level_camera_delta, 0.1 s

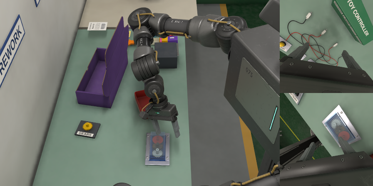R 60 1140 927, 23 93 -30, -82 35 45, 76. L -159 1098 488, 0 100 0, -52 0 86, 110. Camera 1240, -3 70 71, 100 4 0

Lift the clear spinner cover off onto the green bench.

R497501489507482509500 L500500500
